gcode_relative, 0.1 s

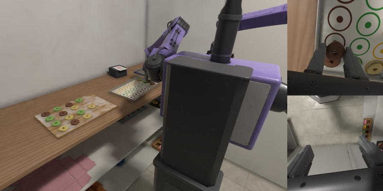R 355 56 267, 0 0 -100, 0 100 0, 94. L 451 526 55, 0 0 -100, -1 100 0, 38. Base. Camera -547 -98 534, 74 50 -46, 57 -82 2

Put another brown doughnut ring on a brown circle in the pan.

T2 G91 G1 X0.1 Y0.1 Z-6.1 A0.0 B0.0 C0.0 S36.7
